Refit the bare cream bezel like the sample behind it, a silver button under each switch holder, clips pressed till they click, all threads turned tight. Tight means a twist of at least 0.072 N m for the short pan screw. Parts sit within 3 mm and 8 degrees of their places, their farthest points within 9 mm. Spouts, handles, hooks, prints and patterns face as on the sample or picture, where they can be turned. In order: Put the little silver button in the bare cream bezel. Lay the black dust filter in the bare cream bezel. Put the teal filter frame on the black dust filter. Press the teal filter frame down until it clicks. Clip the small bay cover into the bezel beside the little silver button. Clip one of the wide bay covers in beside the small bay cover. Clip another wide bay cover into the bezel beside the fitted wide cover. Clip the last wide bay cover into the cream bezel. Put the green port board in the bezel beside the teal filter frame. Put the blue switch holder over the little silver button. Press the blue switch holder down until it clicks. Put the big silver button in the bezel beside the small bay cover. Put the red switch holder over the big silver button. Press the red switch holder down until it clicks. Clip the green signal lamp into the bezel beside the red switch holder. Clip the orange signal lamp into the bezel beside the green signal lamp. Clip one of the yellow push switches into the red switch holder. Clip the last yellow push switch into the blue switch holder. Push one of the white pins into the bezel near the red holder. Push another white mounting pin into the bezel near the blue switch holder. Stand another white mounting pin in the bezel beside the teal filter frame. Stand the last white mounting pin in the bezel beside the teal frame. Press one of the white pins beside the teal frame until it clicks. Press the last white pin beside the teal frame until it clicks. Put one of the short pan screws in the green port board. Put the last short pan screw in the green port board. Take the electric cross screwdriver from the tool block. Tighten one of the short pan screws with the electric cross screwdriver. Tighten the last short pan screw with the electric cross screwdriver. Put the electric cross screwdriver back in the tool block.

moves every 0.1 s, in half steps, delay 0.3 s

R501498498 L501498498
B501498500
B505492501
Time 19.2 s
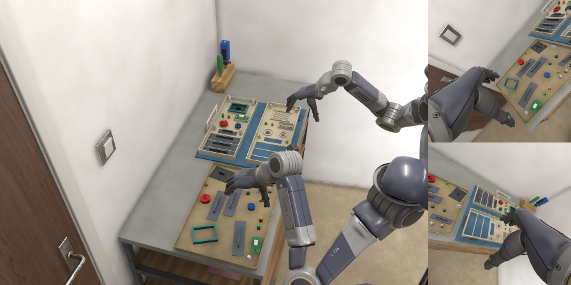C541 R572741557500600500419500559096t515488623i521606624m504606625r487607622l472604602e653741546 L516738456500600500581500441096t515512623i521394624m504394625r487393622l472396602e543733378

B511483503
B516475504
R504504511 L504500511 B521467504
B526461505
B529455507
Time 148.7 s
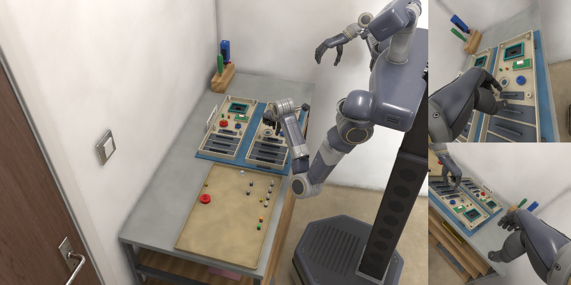C541 R620751666480597486402479500066t514506625i521587626m504587625r488588622l472589609e684766636 L552787589500600502523502403013t515473625i515434626m507456574r490460566l479461560e571780501

L456500444500464503500
L454500446499464502500
L454500446500466500500
L454500446502466501500e518504491
L456502444502464501500
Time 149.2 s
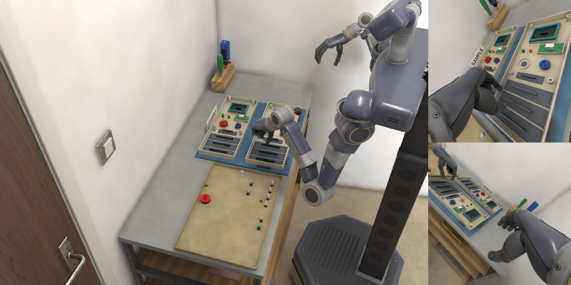C541 R620751665480597486402479500066t514506625i521587626m504587625r488588622l472589609e684766636 L539786574498600503554504416012t515472625i515434626m507456574r490460566l479461560e582784497

L456502444500464503500
L454506446500464503500
L456512447500466500500
L459520450500466500500
L463528453500466503500
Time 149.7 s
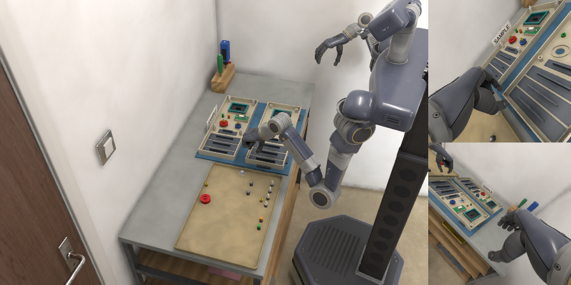C541 R620751665480597486402479500066t514506625i521587626m504587625r488588622l472589609e684766636 L526787560496600503579505438012t515472625i515434626m507456574r490460566l479461560e587785496

L474536465500476503500
L486538480499486502500
L493526489
L498508496500498500500
hold
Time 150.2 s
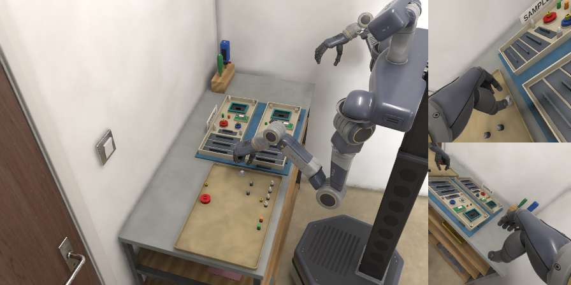C541 R620751665480597486402479500066t514506625i521587626m504587625r488588622l472589609e684766636 L516793548495600503593506464012t515472625i515434626m507456574r490460566l479461560e594786497

hold
L500514497
L500528497
L500532497
L501526498
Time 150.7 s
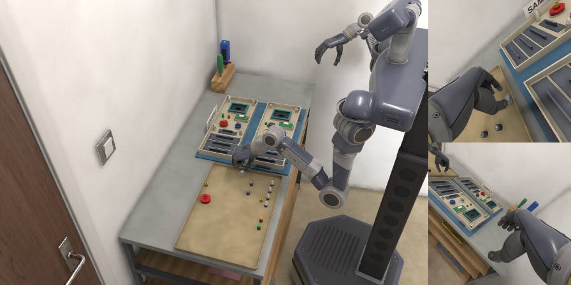C541 R620751665480597486402479500066t514506625i521587626m504587625r488588622l472589609e684766636 L515797547495600502594505467012t515472625i515434626m507456574r490460566l479461560e596787497

L501516498
hold
hold
Lt500494500i500506500
Li501506500
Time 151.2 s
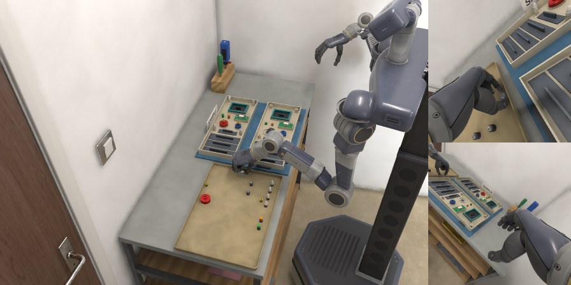C541 R620751666480597486402479500066t514506625i521587626m504587625r488588622l472589609e684766636 L514803547495600502594506467012t515472625i515434626m507456574r490460566l479461560e601787499

L501500498t500494500i501507500
Lt500496499
Lt501495498i501506498m500500499r500500499l500500499
Lt501492497i501510496m500500497r500500497l500500498
Lt501489496i502512495l500500497
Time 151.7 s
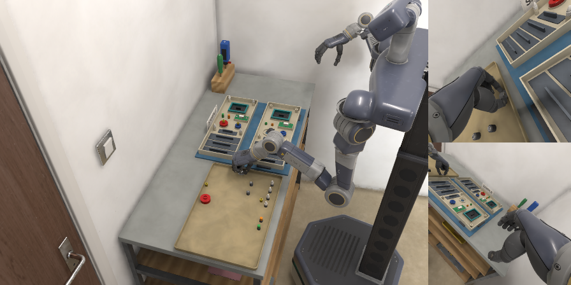C541 R620751665480597486402479500066t514506625i521587626m504587625r488588622l472589609e684766636 L514803547495600502594506467005t515467625i516439626m507456574r490460566l479461560e601787499

Li502511496m500500497r500500497
Lt501490497m500500497r500500497l501500497
Li501510497m500500497r500500497
Lm500500497r500500497l501499498
L501498498t502490497m500500497r500500497l500500498
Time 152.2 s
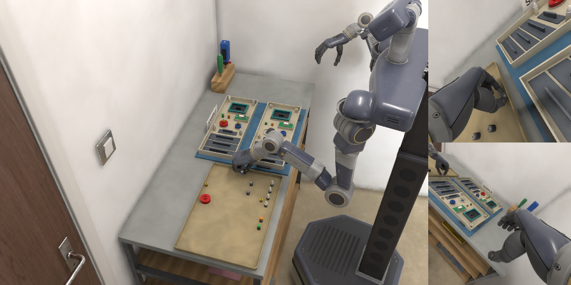C541 R620751665480597486402479500066t514506625i521587626m504587625r488588622l472589609e684766636 L514803547495600502594506467001t515465624i516442625m507456571r490460563l479461557e601787499

L500482497
L501462498m500500497r500499498l500500498
L508444512502510501500
L516434527500522500500m500500497r500499498l500499499
L527442546500530500500e436490483
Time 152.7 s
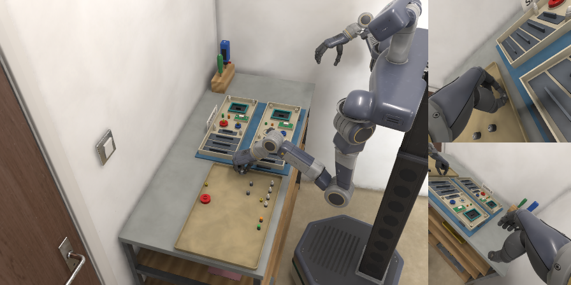C541 R620751666480597486402479500066t514506625i521587626m504587625r488588622l472589609e684766636 L514802547495600502594505467001t515465624i516442625m507456567r490460559l479461553e600787498

L537460565500534500500
L540478573500534500500m500499499r499499499l500499499
L542486577501534498500
L544494579501534498500
L542498577500534500500r500498499l500499500
